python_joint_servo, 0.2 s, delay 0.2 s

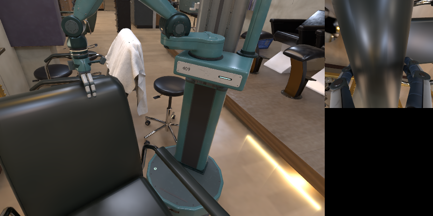R joints 60 -15 42 99 7 41 -114, 388 -357 962, 4 8 -100, 45 89 9, 95, tips 0 -54 124, 10 55 124, -10 55 124. Torso joints 771. Camera 837 173 1329, -75 -34 -56, -45 89 6
arm.servo_j([1.047, -0.254, 0.727, 1.724, 0.127, 0.716, -1.987])
arm.gripper.move(0.095)
arm.move_thumb(0.000, -0.054, 0.124)
arm.move_index(0.010, 0.055, 0.124)
arm.move_middle(-0.010, 0.055, 0.124)
torso.move(0.771)

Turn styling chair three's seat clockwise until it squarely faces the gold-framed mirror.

arm.servo_j([1.072, -0.285, 0.545, 2.107, 0.173, 0.508, -1.878])
arm.gripper.move(0.080)
arm.move_thumb(0.000, -0.028, 0.125)
arm.move_index(0.010, 0.032, 0.126)
arm.move_middle(-0.010, 0.032, 0.126)
